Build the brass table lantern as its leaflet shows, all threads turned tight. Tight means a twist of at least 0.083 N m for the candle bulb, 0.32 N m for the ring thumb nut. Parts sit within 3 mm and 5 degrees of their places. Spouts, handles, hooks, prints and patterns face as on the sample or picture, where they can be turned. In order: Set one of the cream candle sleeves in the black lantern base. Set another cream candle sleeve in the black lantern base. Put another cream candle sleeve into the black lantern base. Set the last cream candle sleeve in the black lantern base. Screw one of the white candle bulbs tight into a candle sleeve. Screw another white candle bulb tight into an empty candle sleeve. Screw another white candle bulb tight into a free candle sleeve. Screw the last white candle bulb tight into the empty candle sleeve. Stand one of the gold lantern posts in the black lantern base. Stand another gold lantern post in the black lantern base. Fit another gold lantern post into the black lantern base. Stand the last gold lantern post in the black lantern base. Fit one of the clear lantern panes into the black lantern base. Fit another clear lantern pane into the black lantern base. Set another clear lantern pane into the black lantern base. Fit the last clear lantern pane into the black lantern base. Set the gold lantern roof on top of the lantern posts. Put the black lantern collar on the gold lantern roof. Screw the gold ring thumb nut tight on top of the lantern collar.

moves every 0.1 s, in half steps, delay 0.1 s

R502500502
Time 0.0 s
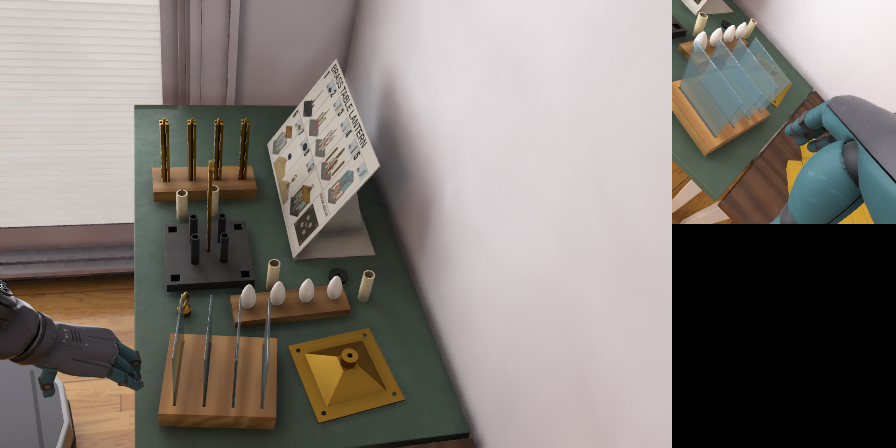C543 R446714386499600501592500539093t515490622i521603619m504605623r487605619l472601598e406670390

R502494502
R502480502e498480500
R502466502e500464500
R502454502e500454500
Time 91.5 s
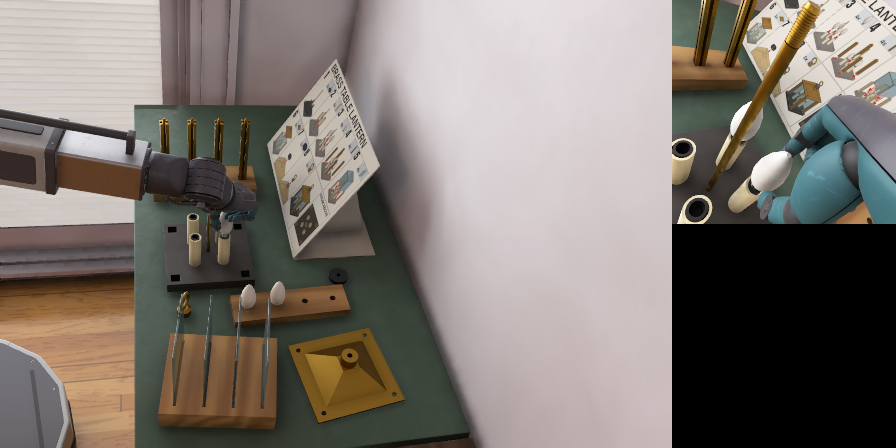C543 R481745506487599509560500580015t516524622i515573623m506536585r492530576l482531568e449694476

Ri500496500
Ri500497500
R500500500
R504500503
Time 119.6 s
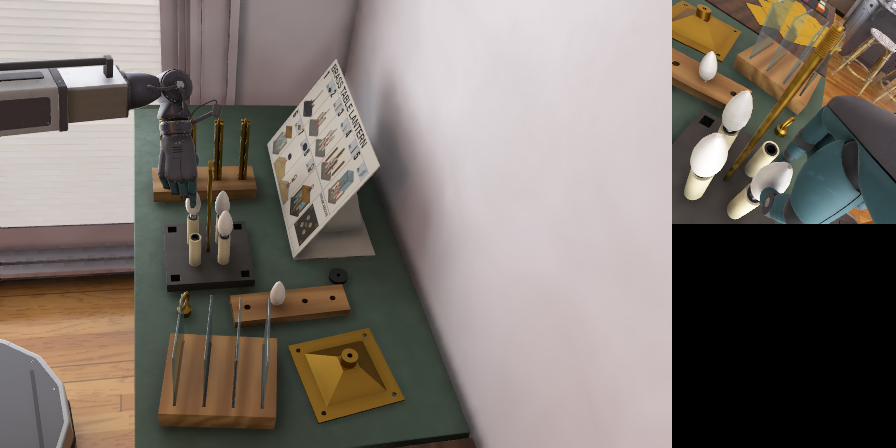C543 R461744520514599501505500400006t515528622i515565623m507533570r492529564l483531556e428692536

R502504502500578500500
R504504503500574502500
R504502503500558502500
R504502501500534502500
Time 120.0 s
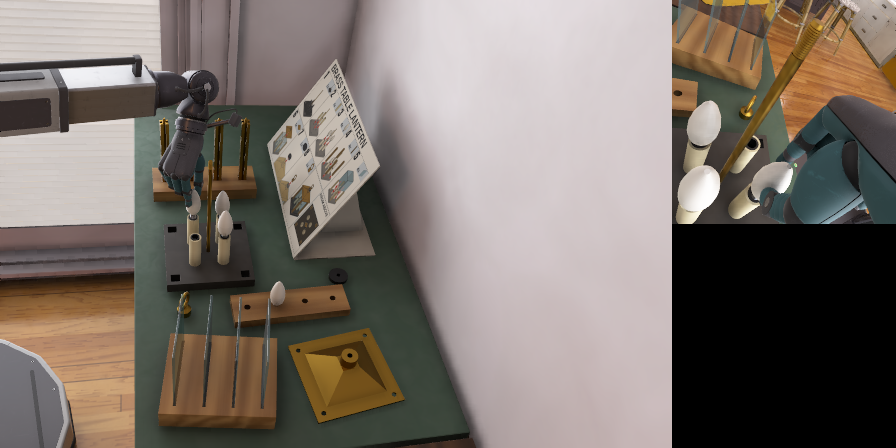C543 R461744521513599493455500411006t515528622i515565623m507533570r492529564l483531556e443693539

hold
hold
R502504498t501510497i501491498
Rt500503499i500497499
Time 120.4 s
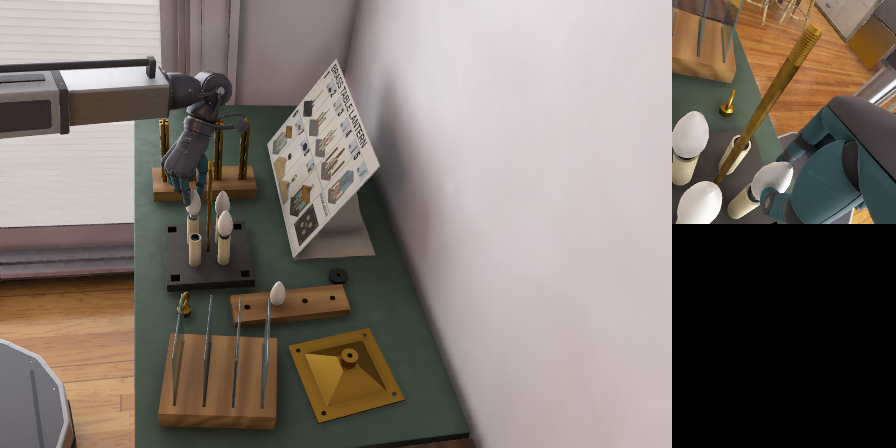C543 R461744521512599492447499416006t515528622i515565623m507533570r492529564l483531556e445693539

R502504500t500499500i500499500r500500499
Ri500501500r500499500
R499504506502496500500t500499500r499500500
R498504512500490500500t500499500r500501500
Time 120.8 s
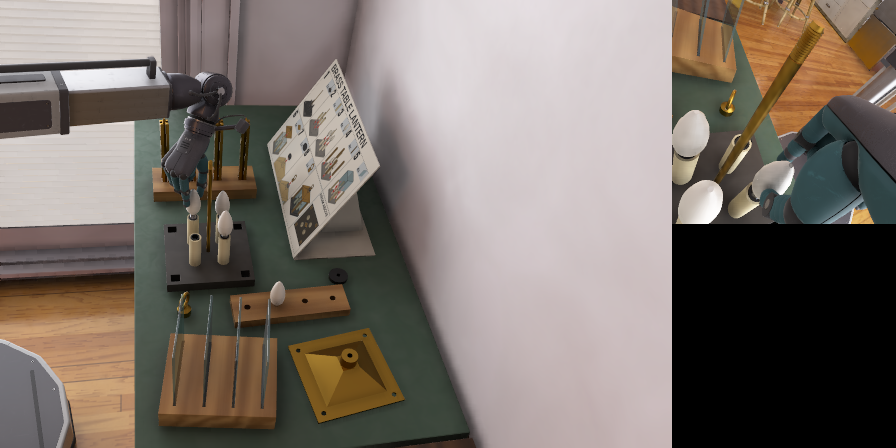C543 R461744521512599492448500415009t515527622i515569623m507533570r492528565l483531556e444693539

R492502511500476502500t500497500i500501500r500501500
R487502506500460500500t500497500i500501500
R482502483500444500500r500500499
R485500463500434500500
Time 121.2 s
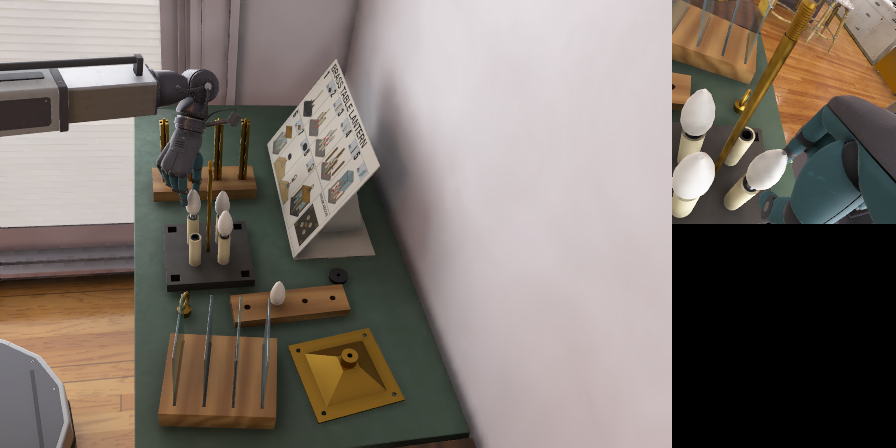C543 R458745522513599496474499403013t515524622i515570623m507533570r493529565l483531557e433693539

R502498472500440500500i500501500m500500505r499500503l500500505
R520498491500454498500m500501505r499501505l499500505
R528500502500470498500t501501500r499501505
R528500502500482500500m500501503l500500502
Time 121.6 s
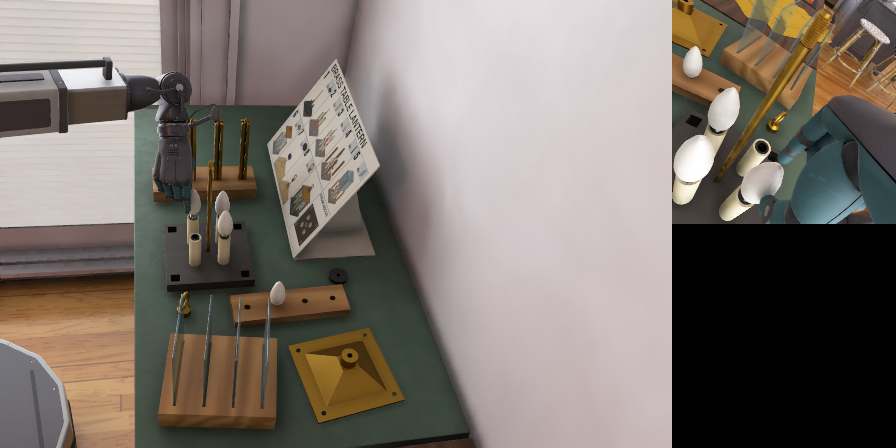C543 R460745519514599501510500401016t513521622i515571623m507533574r492530570l482531561e425693533

R527500498t503503500m500501503r500500503l500500502
R523502497t503504500m500501503l500500502
R514502516t502506499m500501503r500500502l500500504
R503500535
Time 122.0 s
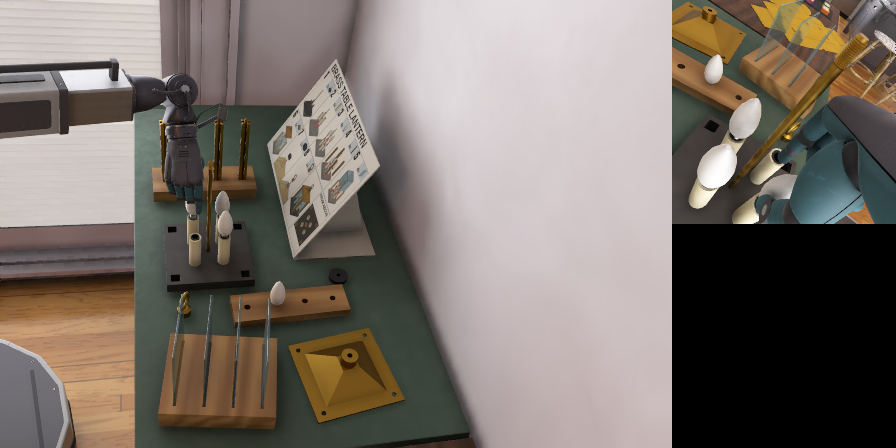C543 R465745520513599502513500401014t516524622i515572623m507534578r492530573l482531564e429693534

R490500523t500501500m499501503r500500502l500501502
R484500500t499499500m499501503r500501502l500501502
R479502491i500499500m500501504l500501502
R479502495t499499500
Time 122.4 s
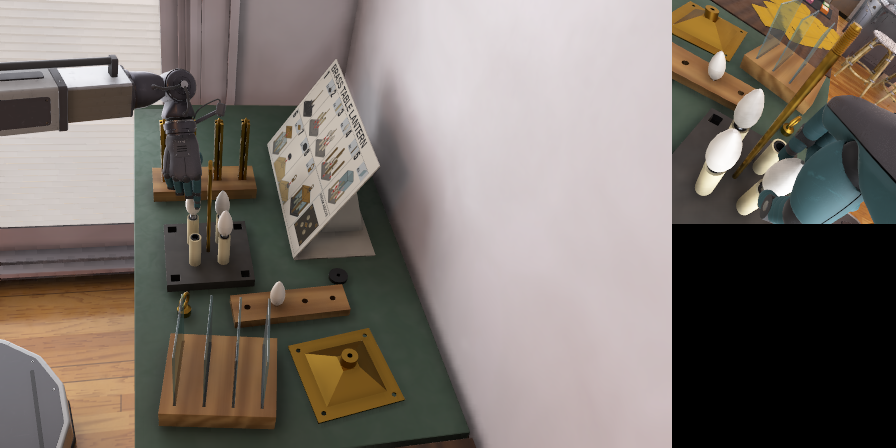C543 R462745522514599501513500401015t516525622i515574623m506536581r492531575l482532566e426693536

R478502501i499497500m500500502l500500502
R480500499i500496499
R489500480500500500500i500495499m500500501
R502502464i500496499
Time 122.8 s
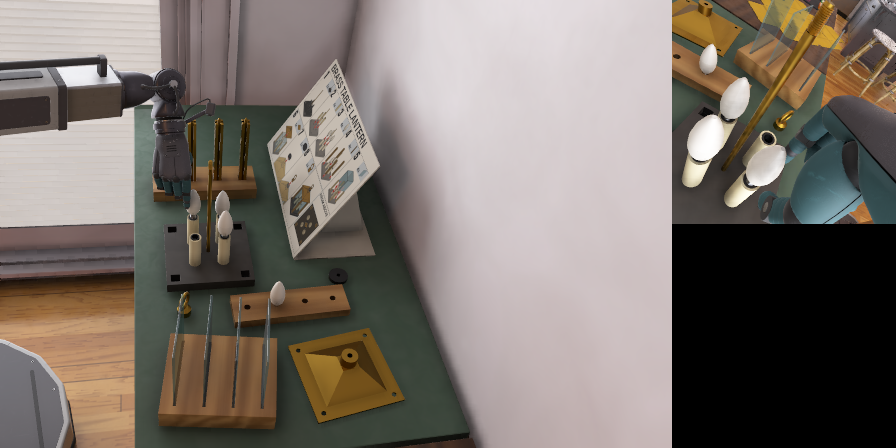C543 R457745521514599501513500401014t515524622i515570623m506536584r492531576l482532568e422693534

R512502476i500501500m500500502r500500501l500501501
R520500499l500501502
R525500508r500500501
R526502504
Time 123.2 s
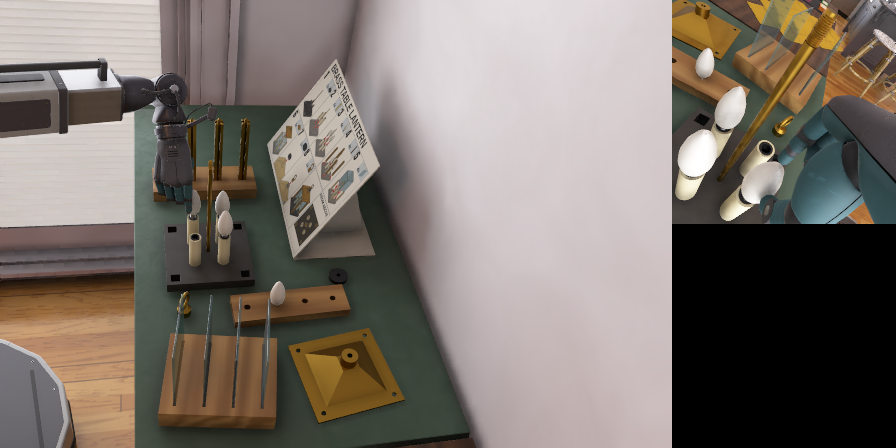C543 R461745519514599502514500401016t513522622i515570623m507536585r492531577l482532569e425693533

R527502498t503503500
R525500498t503505499
R514500516t503506499
R503502535t502506499m500501502
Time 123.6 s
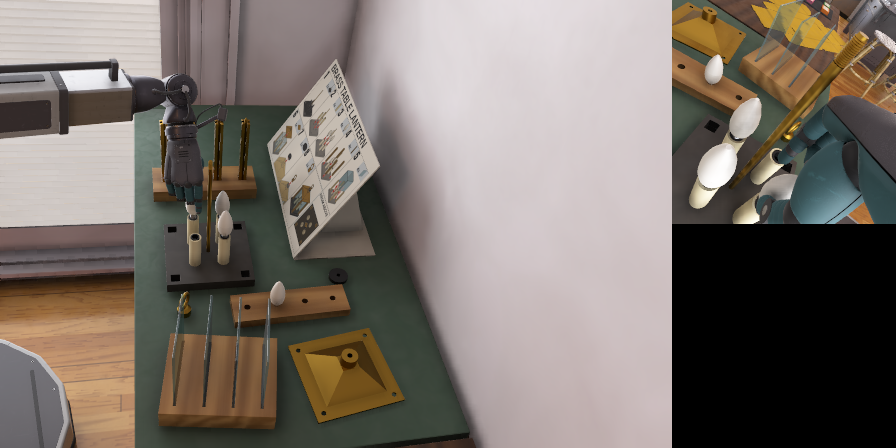C543 R465745520514599501513500401014t516524622i515570623m507535584r492531577l482532569e429693534

R492502523t500501500
R485506504t499499500
R481506495
R479504495m499500503
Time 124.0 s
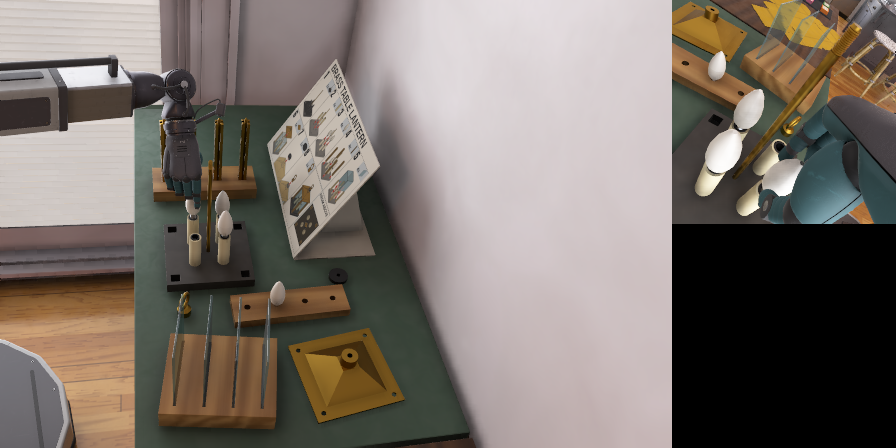C543 R462745522514599501513499401015t516525622i515573623m507536586r492531577l482532569e426693536

R476502500m500500501
R477502505i500497500m500500499
R488500502i500496500
R498500500i500495500
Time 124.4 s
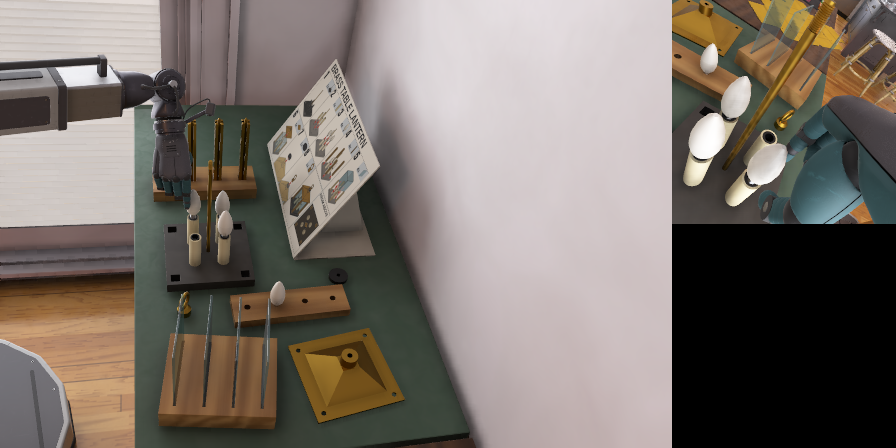C543 R457745523514599501513499401015t516525622i515573623m506536586r492531577l482532569e422693536

hold
hold
R504500476
R507498457
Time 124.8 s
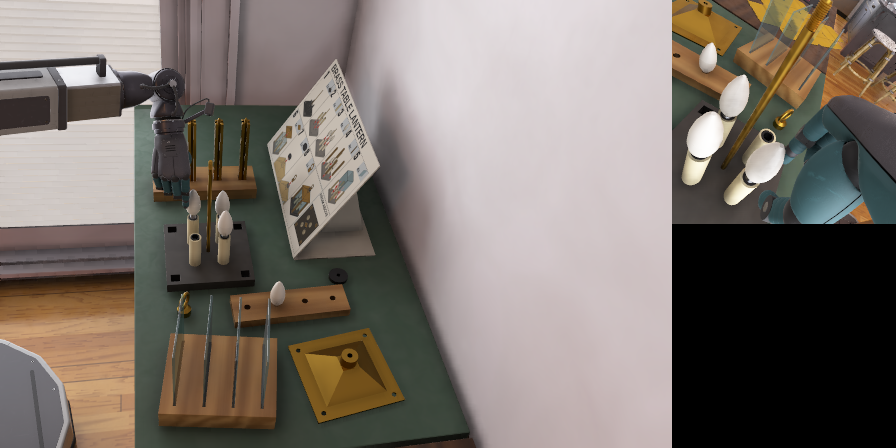C543 R457745521514599501513500401013t515525622i515570623m506536586r492531577l482532569e422693534

R514498474i501500500
R520498499i500502500m500500501
R525500506
R526500504
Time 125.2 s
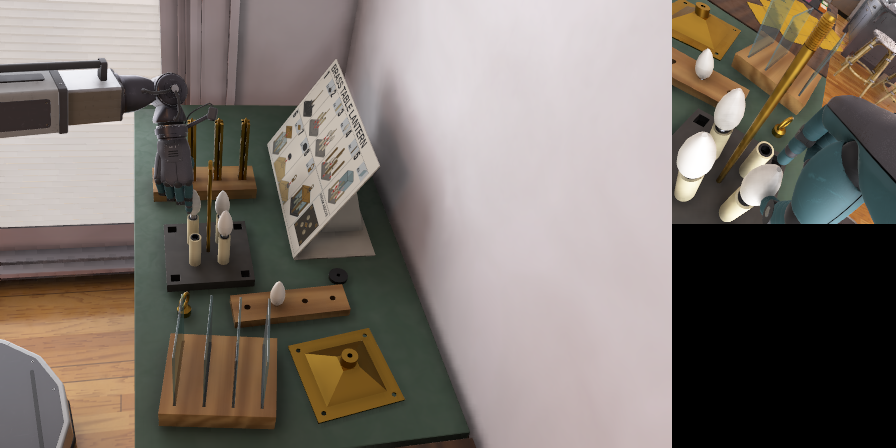C543 R461745518514599502514500401018t512520622i515570623m506536586r492531577l482532569e425693532

R527500498t504505500
R525502498t504506500
R515502521t503508499
R502500541t502507499
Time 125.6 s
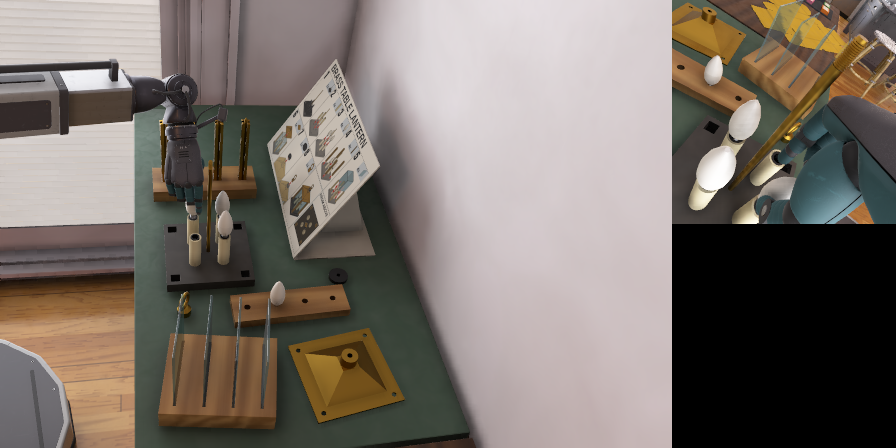C543 R465745520514599502513500401014t516524622i515571623m506536586r492531577l482532569e429693534

R492500527t500502500
R486504502t499498500
R479504493
R477502494t499498500
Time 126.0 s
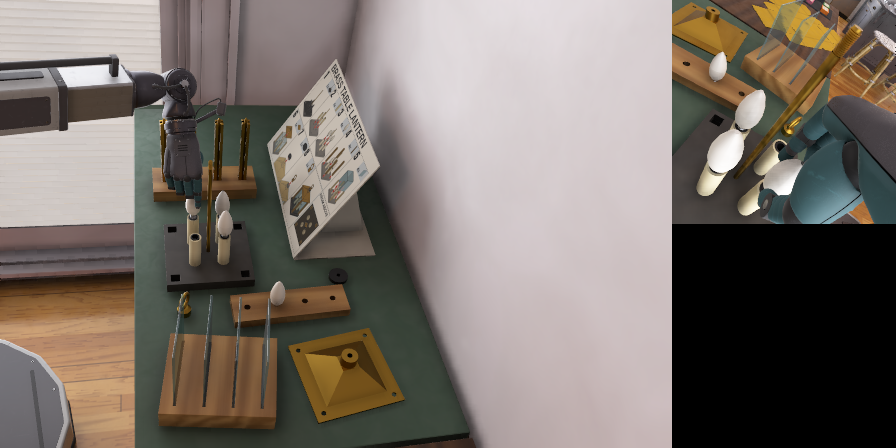C543 R462745523514599501513499401015t516525622i515574623m506536586r492531577l482532569e426693536

R476502500i500497500
R478502501i500496500
R489500478i500494500
R502500458
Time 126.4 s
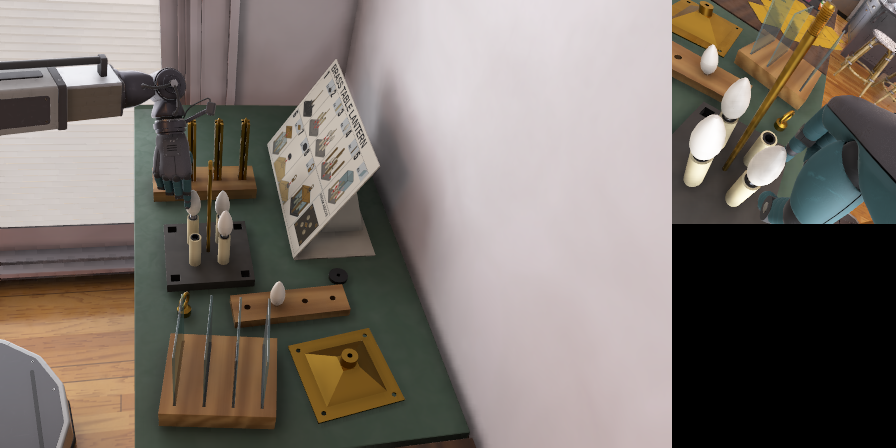C543 R458745521514599501513499401015t516524622i515571623m506536587r492531577l482532569e422693534

R512502472i500499500l500500501
R519502497i500501500r500500501
R523500506t501502500i500502500
R528500504t503503500
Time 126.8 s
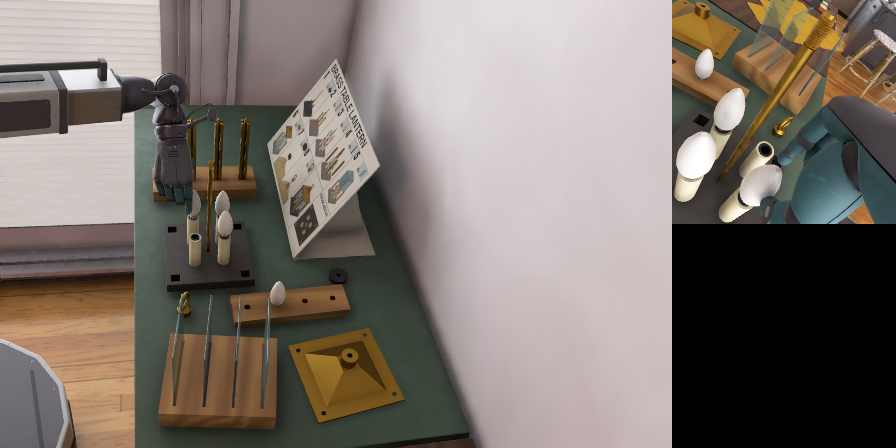C543 R461745518514599502514500401018t512520622i515570623m506536587r492531578l482532570e425693532

R528502500t504505500
R524502500t504507499
R513500518
R502500539t501507499
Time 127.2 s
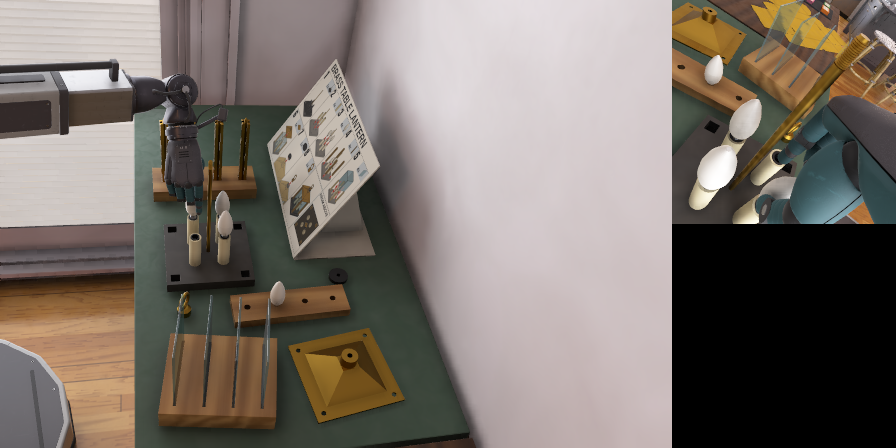C543 R465745520514599502513500401014t516525622i515571623m506536586r492531578l482532570e429693534

R492500527t499501500
R483502504t499498500
R479504493
R479502495t499498500
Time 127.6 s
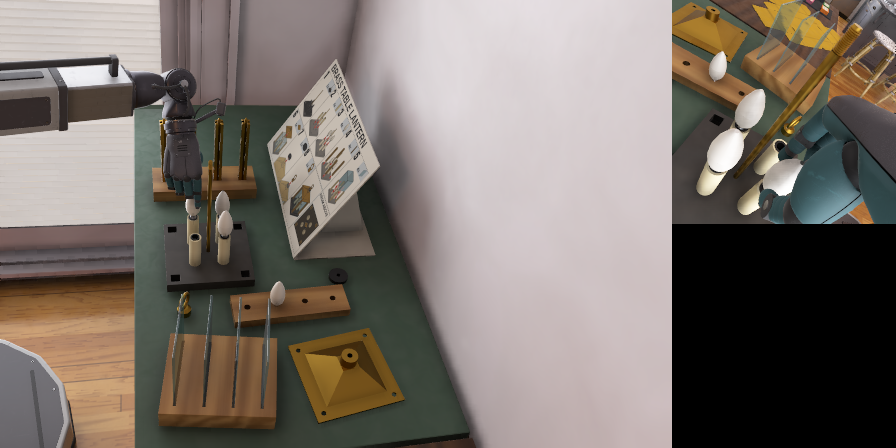C543 R462745523514599501513499401015t516525622i515574623m506536587r492531578l482532570e426693536

R478502501i500497499
R478502499i500496499
R487500478i500494499
R500500460
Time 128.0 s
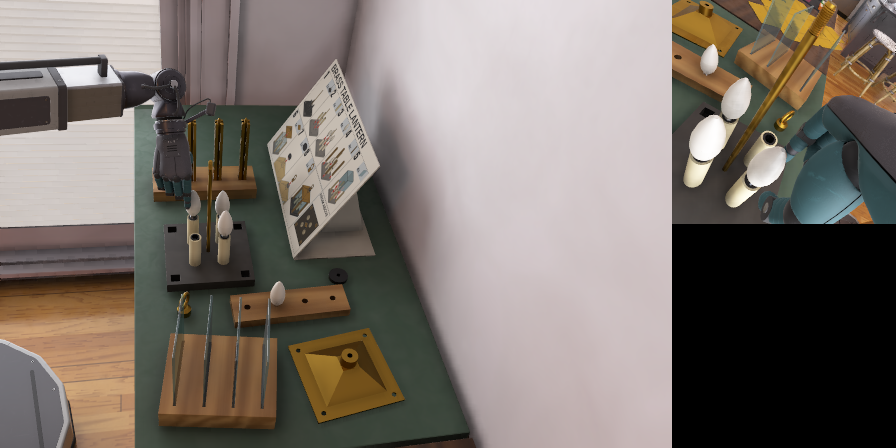C543 R458745521514599501513499401014t515524622i515571622m506536587r492531578l482532570e422693534

R512500472i500499500
R521500497i500501500
R525502508i500502501
R525502506t504503500
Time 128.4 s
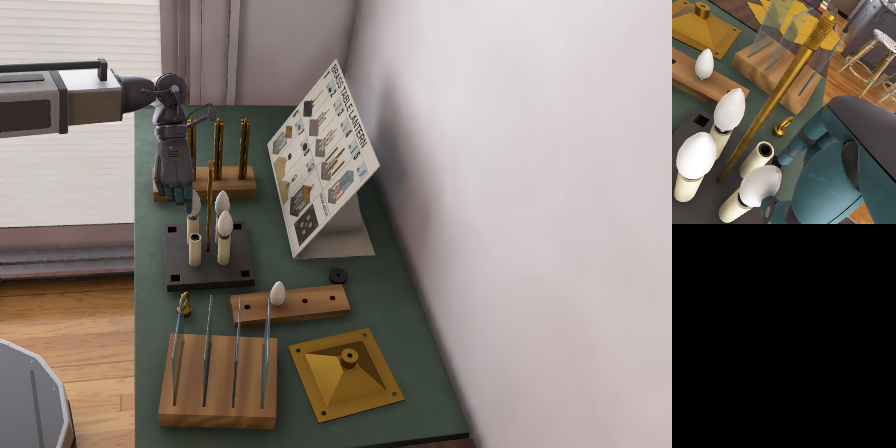C543 R461745518514599502514500401018t512521622i515571623m506536587r492531578l482532570e425693532

R527502498
R527500498t504506500
R515500519t503507499
R502500539t502506499
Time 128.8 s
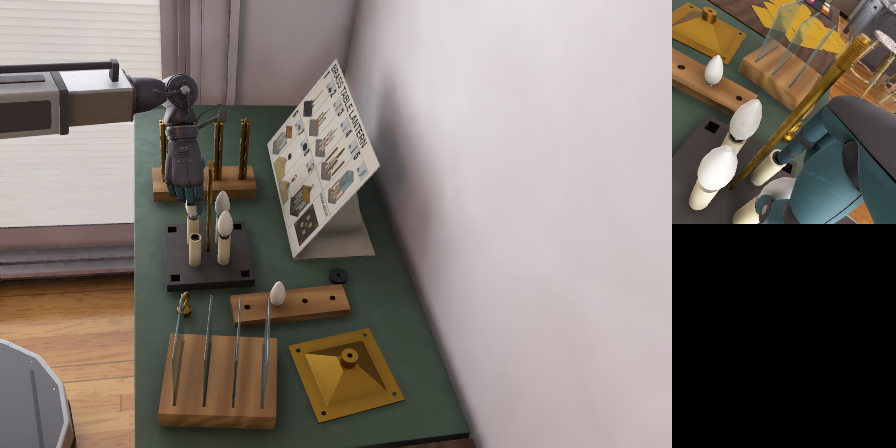C543 R465745520514599502513500401014t516524622i515571623m506536587r492531578l482532570e429693534

R490500527t500501500
R484502502t499499500
R479502493t498498500
R479502495
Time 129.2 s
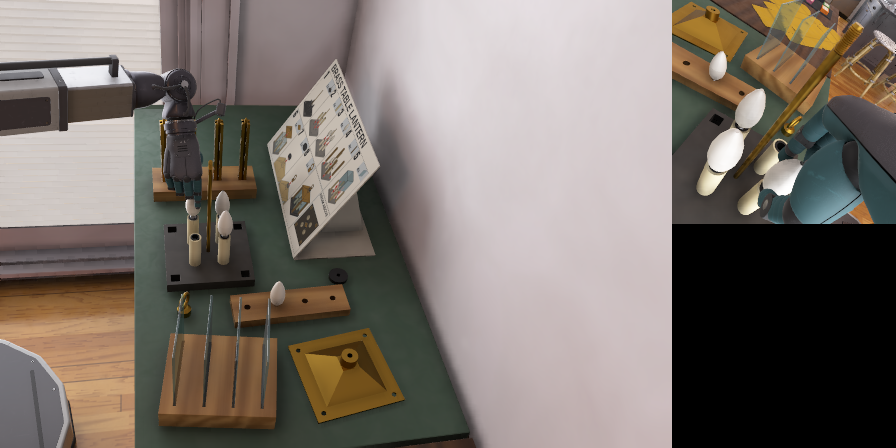C543 R462745523514599501513499401015t516525622i515573623m506536587r492531578l482532570e426693536

R478502501i499497499
R477502505i500496499
Ri500494499
R498500500
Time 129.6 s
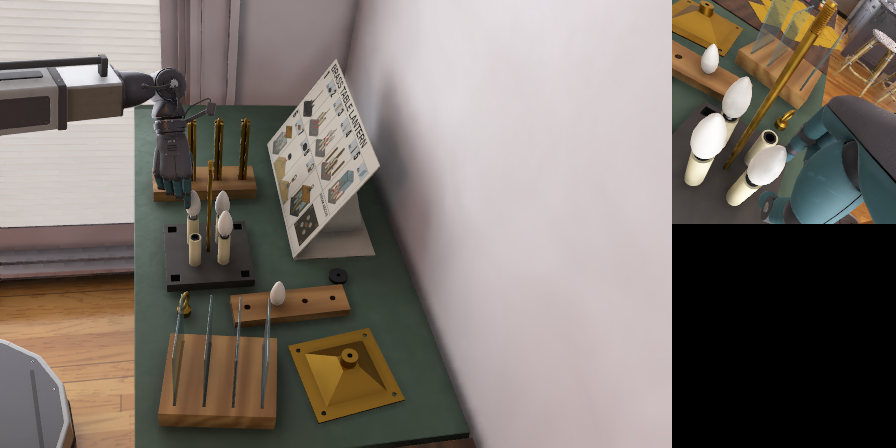C543 R458745523514599501513499401015t515524622i515573623m506536587r492531578l482532570e422693536

Ri500495500
R502500500i501495500
R503500496
R504502476
R504504458498498502500
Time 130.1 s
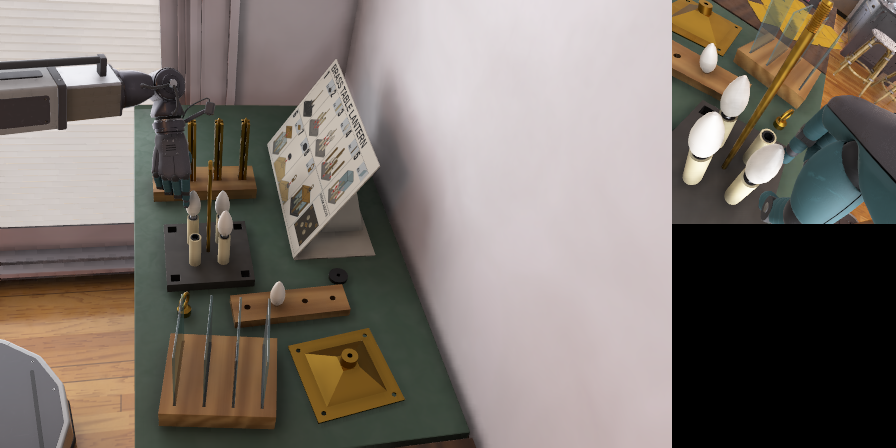C543 R458745522514599501513500401014t515524622i515570623m506536587r492531578l482532570e422693534

R512502472i501500500
R519502497500500500500i500502500
R523502508i500503500
R525502506t504502500i499502500
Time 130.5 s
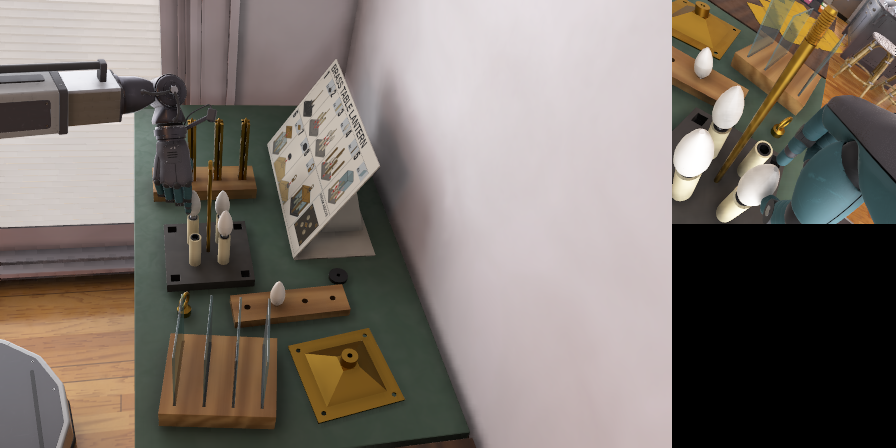C543 R460745518513599501514499401016t512522622i516569623m506536587r492531578l482532570e425694533

R529502498t504504500
R527502498t505505500
R515500521t504507499
R502500541t502506499
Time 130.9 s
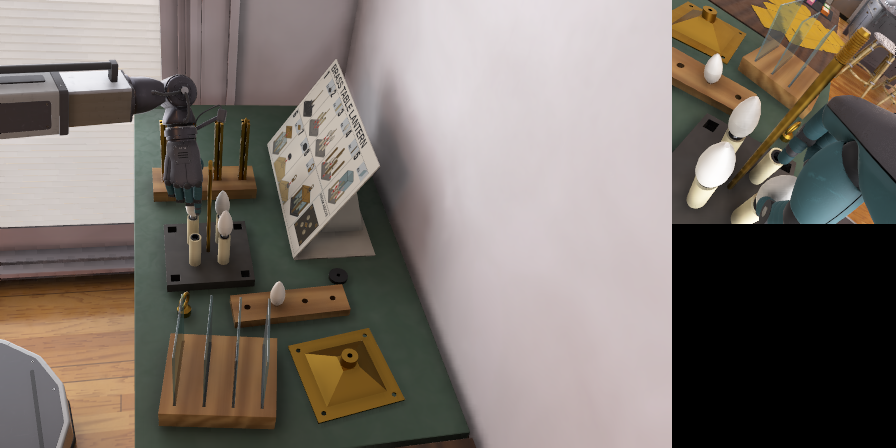C543 R465745519513599501514499401016t516523622i515571623m506536586r492531578l482532570e429694535

R490502527t499501499
R484504502t498499500m500500502
R479504493
R477504494
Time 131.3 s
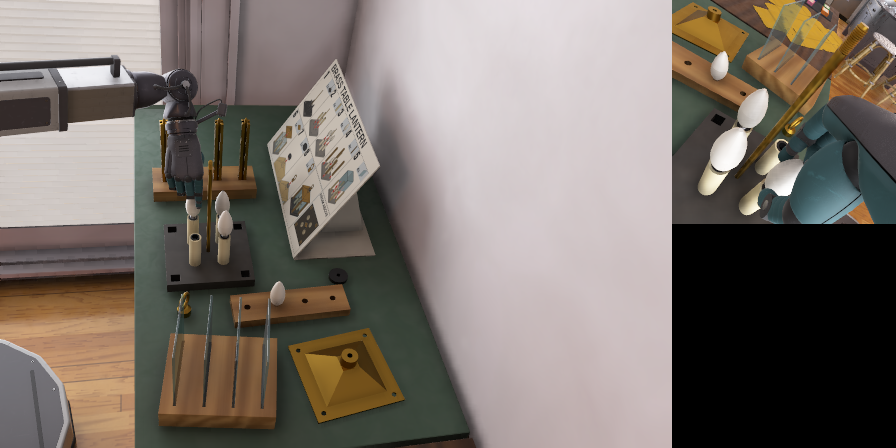C543 R463745523514599501514499401015t516525622i515573623m506536587r492531578l482532570e426694537

R476502500t499499500
R478500499i500495500m500500499
R489500478
R500502460i501495500
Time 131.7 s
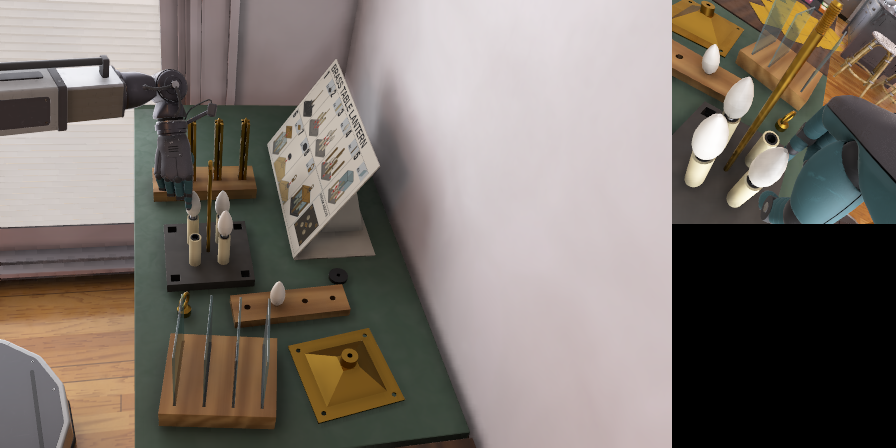C543 R458745522514599501514499401015t515524622i515572623m506536587r492531578l482532570e422694534

R512502472i500499500
R521500497i500501500
R523500508
R525502506t504502500
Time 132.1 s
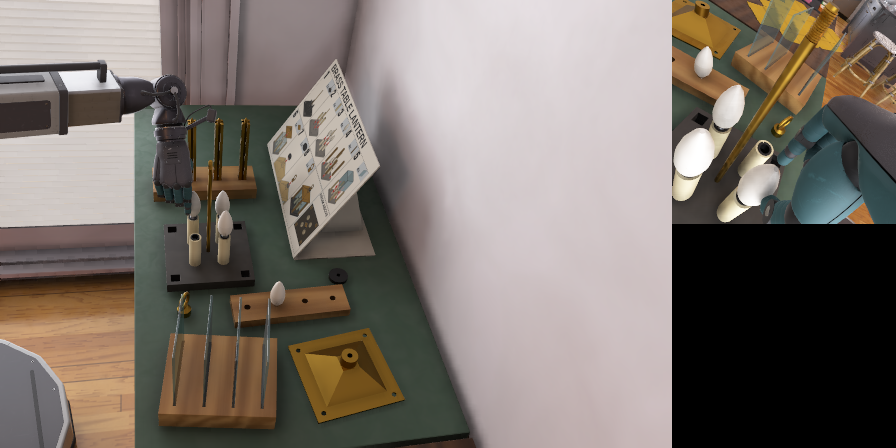C543 R460745518513599501514499401017t512522622i515570623m506536587r492531578l482532570e425694533

R527502498t505504500i500501500
R527502498
R515502521t503507500
R502500541t501506499
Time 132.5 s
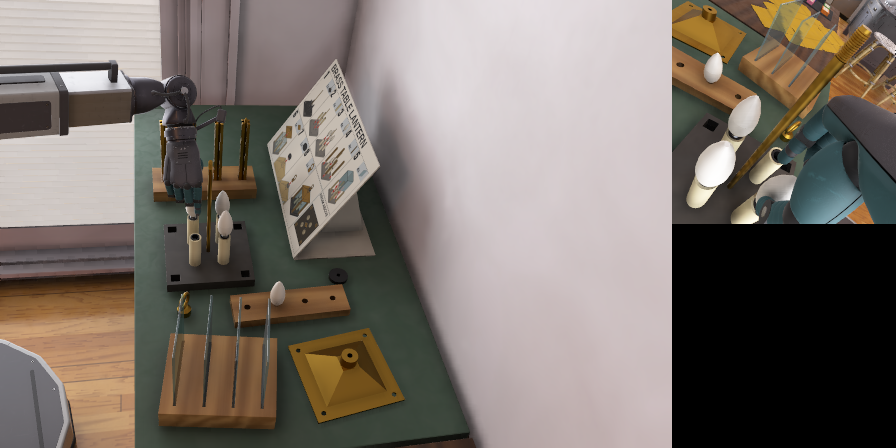C543 R465746519513599501514499401016t516523622i515571623m507536586r492531578l482532570e429694535

R490500527t499501500m500500502
R484504502
R479504493t499498500m499500502
R477504494t499498500m499500502
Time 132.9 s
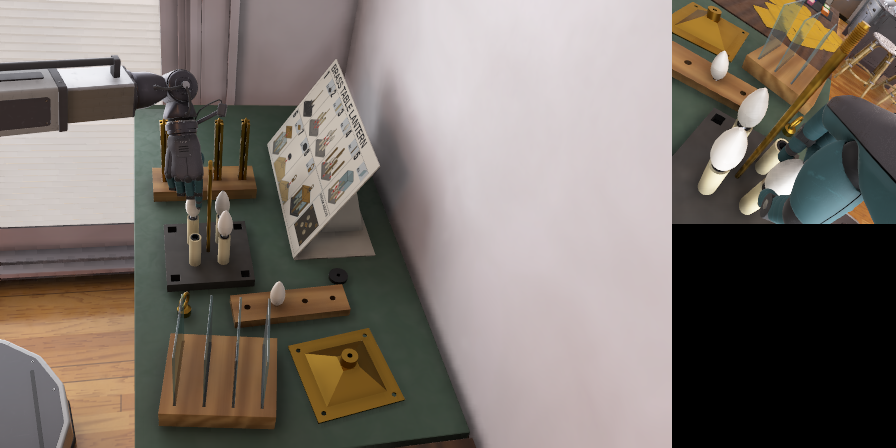C543 R463746523514599501514499401014t516525622i515573623m507536587r492531578l482532570e426694537

R476502500t499499500i499496500m499500500
R478502501m500500499
R489500478i500494500
R502500458i501494500
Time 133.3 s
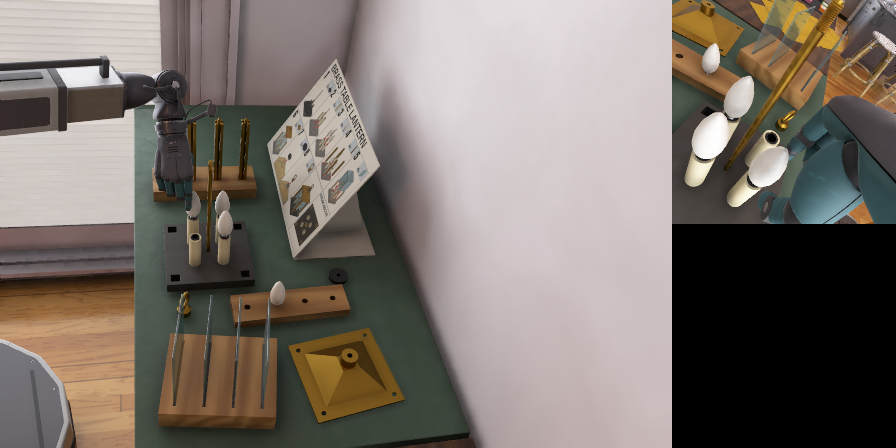C543 R458746522514599501514499401015t515524622i514572623m506536587r492531578l482532570e422694535

R512500472i500499500
R519502497i500502500
R523502506
R528502504t503502500
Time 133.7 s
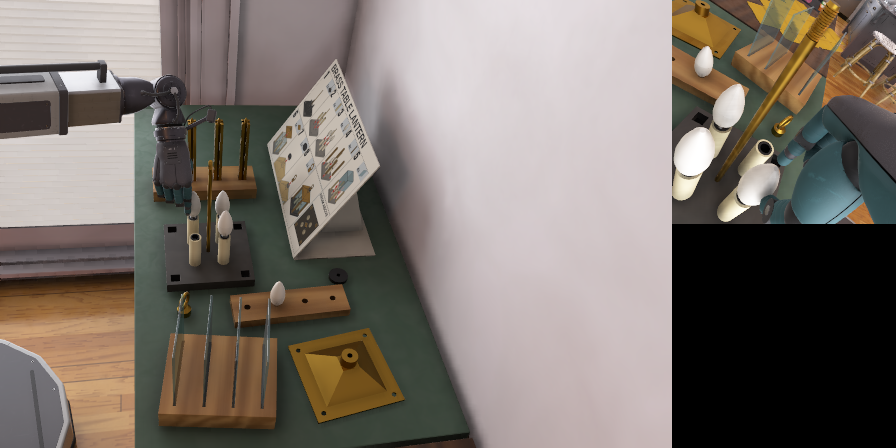C543 R460746518513599501514499401017t512522622i515570623m506536587r492531578l482532570e425694532

R528502500t504504500
R524502500t505506499
R513500518t504507499
R502500539t502507499
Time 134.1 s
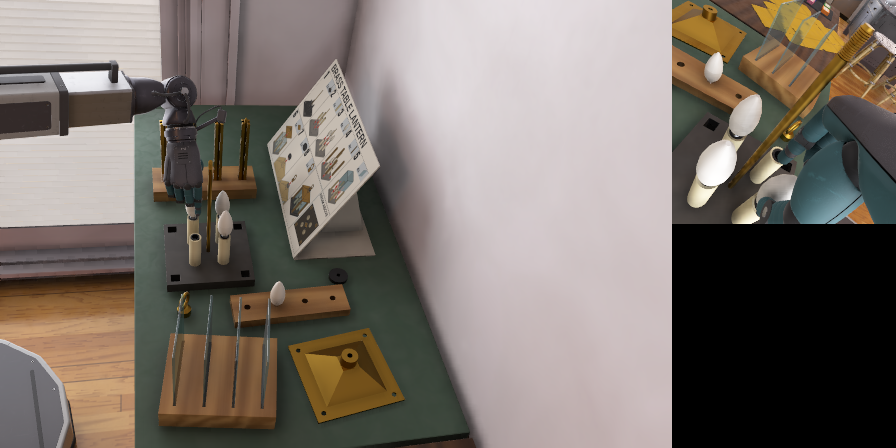C543 R465746519513599501514499401016t516523622i515571623m506536586r492531578l482532570e429694535

R492502527t500501500m500500501
R485504504t498499500m501500502
R479504493t498498500
R477504494m500501503
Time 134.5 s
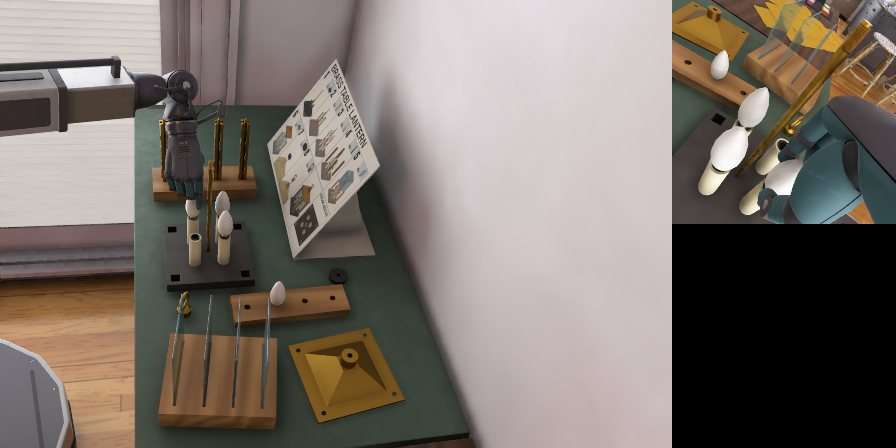C543 R463746523514599501514499401014t516525622i515573623m506536586r492531578l482532570e426694537

R476502500i500497499m500500501
R477502505i500496499m500500499
Ri500494499m500500499
R498500502
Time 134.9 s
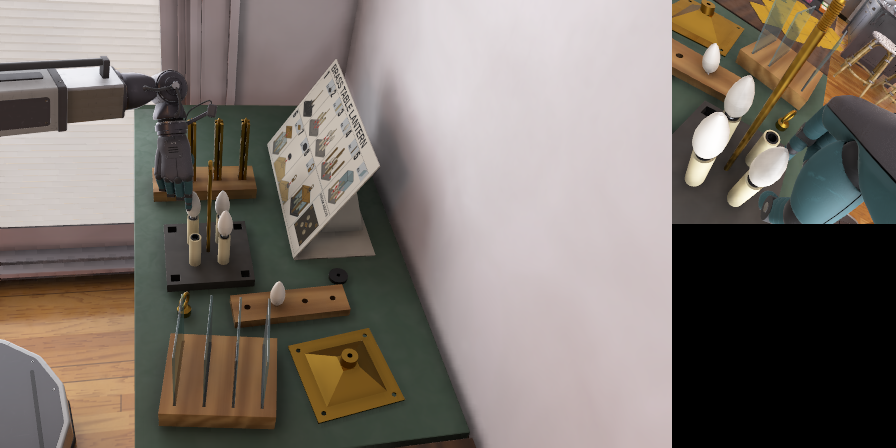C543 R458746523514599501514499401016t515525622i515574623m507536587r492531578l482532570e422694536

Ri500494500
hold
R503500494i501494500
R504502474
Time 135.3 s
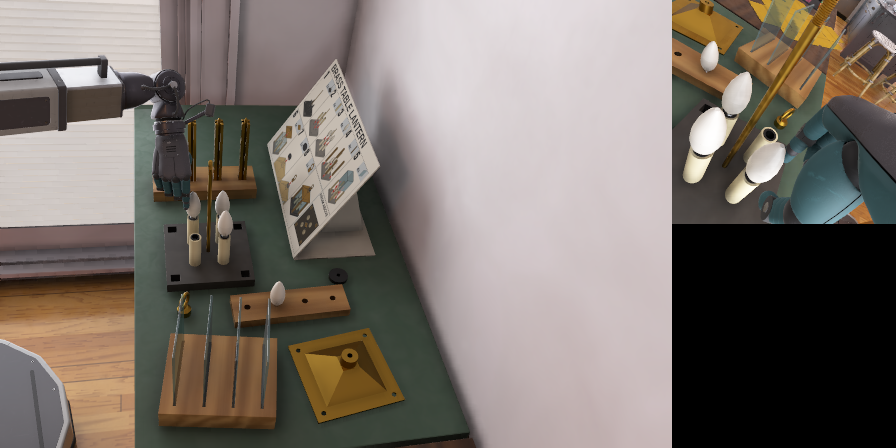C543 R457746523514599501514499401015t515524622i514572623m507537587r492531578l482532570e422694536

R504502458i501495499
R512500472i501500500
R519500497i500503500
R523500508i499504500
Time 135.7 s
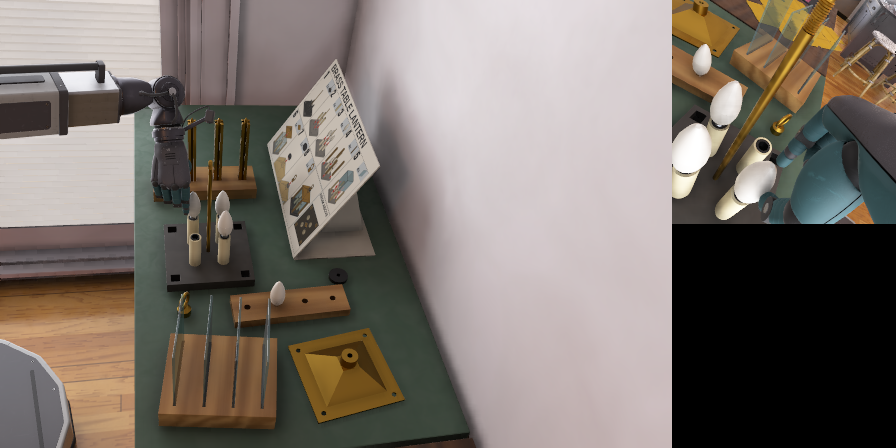C543 R459746517513599501514499401014t512523622i516568623m507537587r492531578l482532570e423694532

R526502504t504502500i499503500
R529502498t505503500
R525502496t505506500
R511500506t504508499
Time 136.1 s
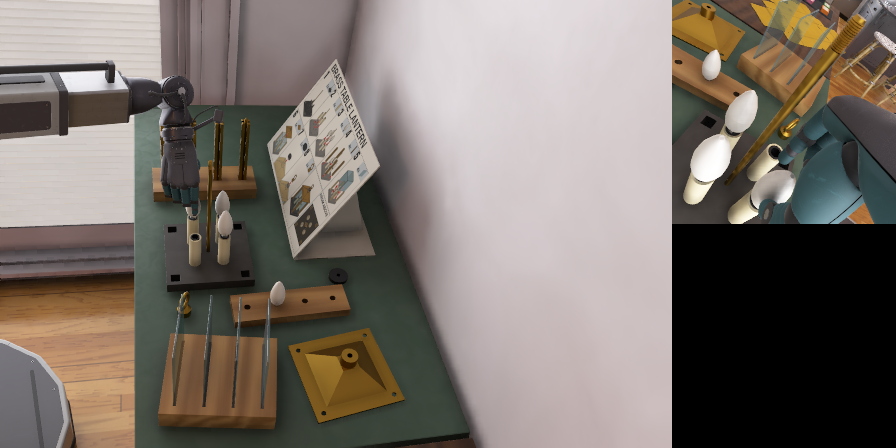C543 R464746518513599501514499401020t514519623i515571623m507536586r492531578l482532570e428694533

R498500516500496500500t502508499
R486502512500474500500
R482502501500452500500t499500500
R486500496500454500500t498498500
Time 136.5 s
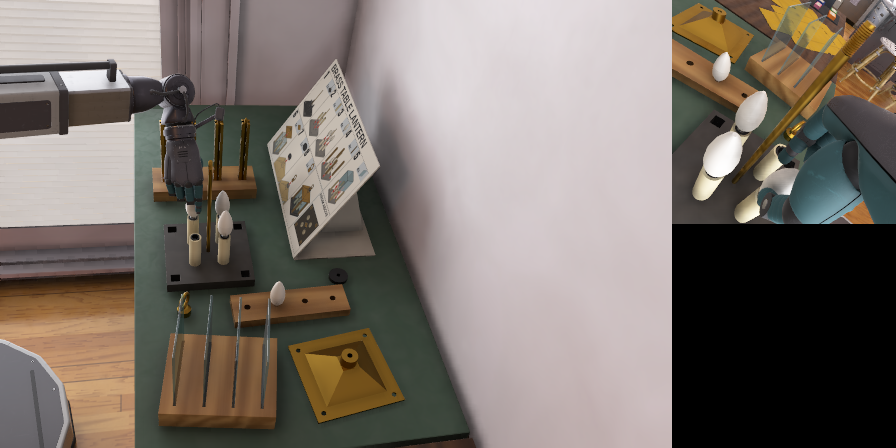C543 R463746521513599503527499404012t517527622i515571623m507537587r492531578l482532570e421694531

R496500497500468500500t497498500
R502500498502482500500t498498500
hold
R502500500500500498500
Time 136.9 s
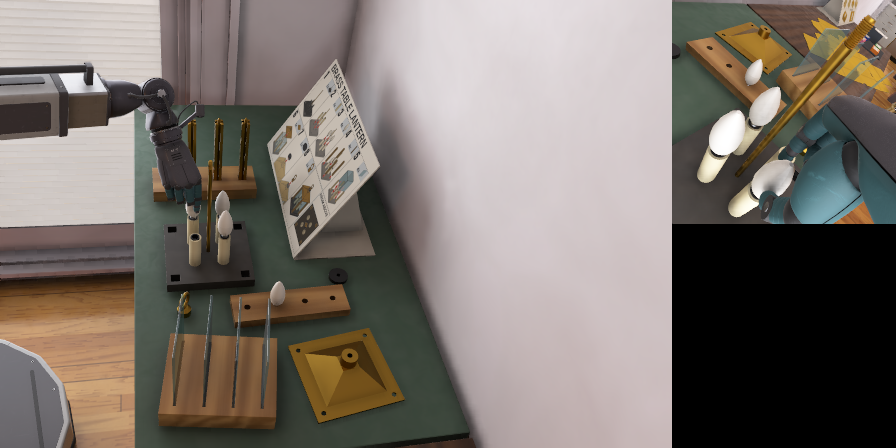C543 R461746520512599506547500412015t515524622i515571623m507537587r492531578l482532570e417694528

hold
hold
R503502496t500502500i500501500
Rt500505500i500498500
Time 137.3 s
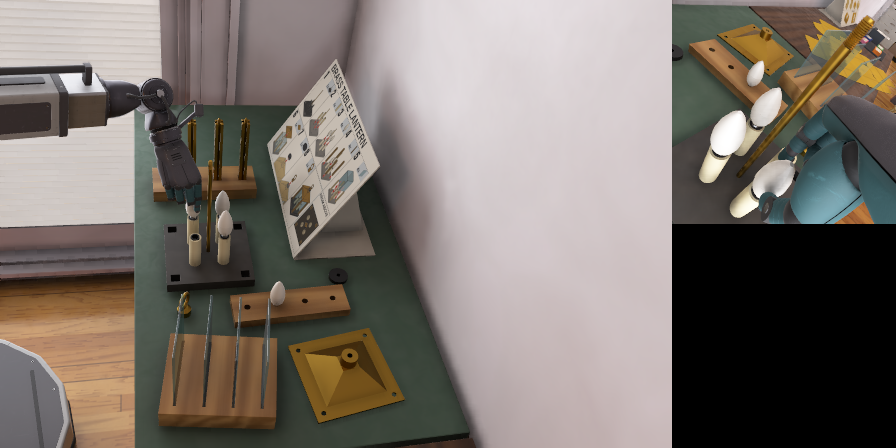C543 R461746520513599506547499412015t515524622i515571623m507537587r492531578l482532570e417694528

R502500498t500505500
Rt501500500
R502498498t500499500i500498500
Ri500498500
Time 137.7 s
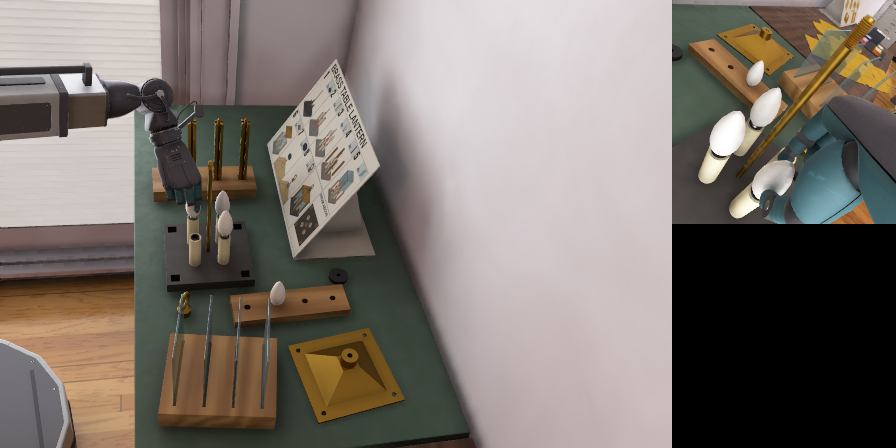C543 R461746520513599506547499412012t515526622i515569623m507537587r492531578l482532570e417694528

Ri500497500
hold
R502502500500506502500i500497500
R500502500500512502500i500496500
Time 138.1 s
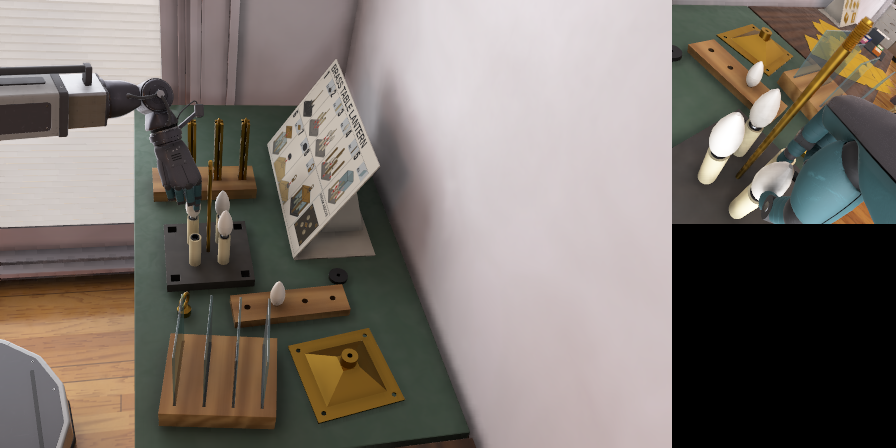C543 R461746520513599506546499411012t515525622i515567623m507537587r492531578l482532570e418694528

R502500500500518500500t500505499r500500499
R502500500500522500500t501510497i501491498m500499497r500499497l501500498
R502500500500524500500t502516495i502486497m500498496r500499496l502499496
R502500500500526500500t503516495i502484496m500498496r500499496
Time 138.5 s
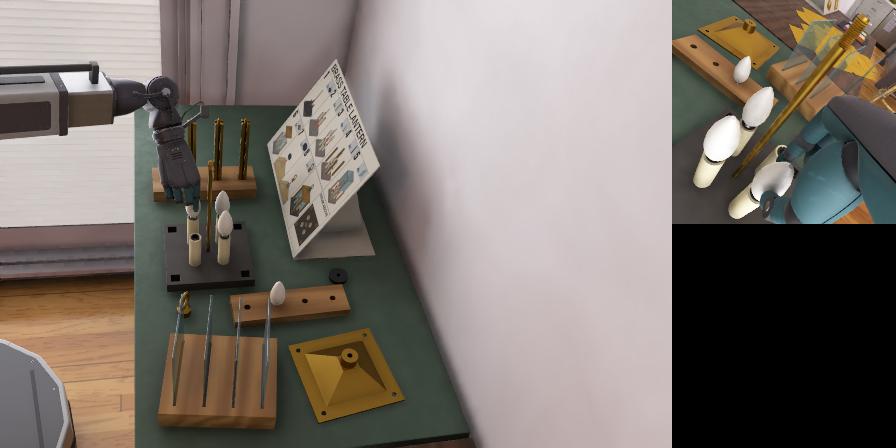C543 R461746520513599504533499406009t514526622i515565623m507536585r492531577l482532569e421694531

R502500500500526500500t503513496i502487497m500498496r500499496l502499496
R502500500500526500500t503508498i501492498m500498496r500499496l501499496
R502500500500524502500m500499496r500499496l501499496
R502500500500524502500t504510498i501491499m500499496r500499496l501500496
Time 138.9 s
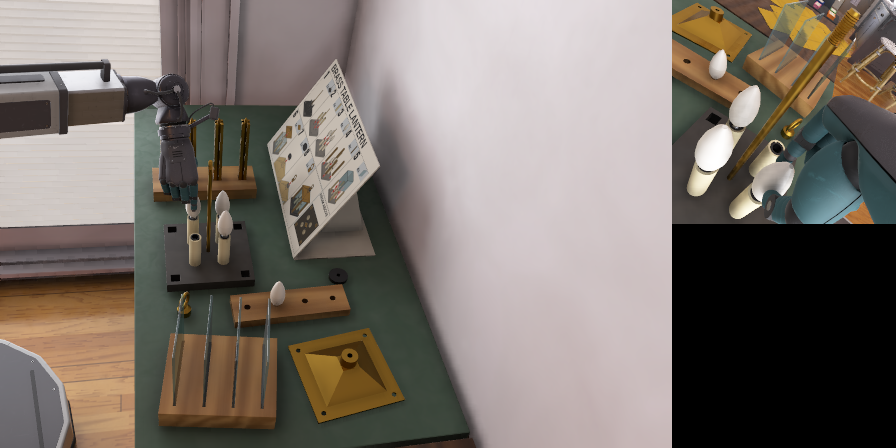C543 R461746520514599501513499401008t513527622i515565622m507533580r492529572l483531563e426694535

R502500500500526500500m500499496r500499496l501500497
R502502500500526500500t504510498i501490498m500499496r500499496l501500497
R502502500500526500500t504511497i501489498m500499496r500499496l500500498
R502502500500524500500t505512496i502487497m500499496r500500496
